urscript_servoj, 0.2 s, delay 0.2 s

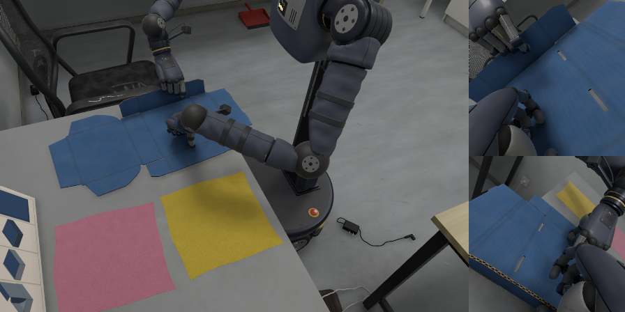R joints 53 47 -76 102 96 -56 -57, 427 -110 841, -1 5 -100, -14 99 5, 22, tips 16 21 107, 17 73 107, 6 43 74, -10 40 66, -22 39 60. L joints 25 28 -43 99 63 -70 -44, 446 57 799, 1 -2 -100, -12 99 -2, 22, tips 17 -21 106, 17 -73 108, 6 -44 74, -10 -40 66, -22 -39 60. Torso joints 723. Base. Camera 621 798 1633, -27 -58 -77, -93 36 6
servoj([0.9302, 0.8267, -1.3313, 1.7768, 1.6798, -0.9714, -0.9970]) # right
rq_move(197) # right
set_thumb([0.016, 0.021, 0.107]) # right
set_index([0.017, 0.073, 0.107]) # right
set_middle([0.006, 0.043, 0.074]) # right
set_ring([-0.010, 0.040, 0.066]) # right
set_little([-0.022, 0.039, 0.060]) # right
servoj([0.4448, 0.4810, -0.7495, 1.7210, 1.0933, -1.2175, -0.7619]) # left
rq_move(197) # left
set_thumb([0.017, -0.021, 0.106]) # left
set_index([0.017, -0.073, 0.108]) # left
set_middle([0.006, -0.044, 0.074]) # left
set_ring([-0.010, -0.040, 0.066]) # left
set_little([-0.022, -0.039, 0.060]) # left
set_torso([0.723])
set_base([0.000, 0.000, 0.0000])

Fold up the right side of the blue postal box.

servoj([0.9104, 0.8440, -1.3371, 1.8132, 1.7376, -0.9434, -1.0592]) # right
rq_move(196) # right
set_thumb([0.017, 0.021, 0.106]) # right
set_middle([0.006, 0.043, 0.075]) # right
set_little([-0.021, 0.039, 0.060]) # right
servoj([0.4419, 0.4751, -0.7593, 1.6991, 1.0836, -1.2143, -0.7686]) # left
rq_move(183) # left
set_thumb([0.016, -0.021, 0.106]) # left
set_index([0.014, -0.081, 0.113]) # left
set_ring([-0.010, -0.040, 0.067]) # left
set_little([-0.021, -0.039, 0.059]) # left
set_torso([0.722])
set_base([0.000, 0.000, 0.0005])
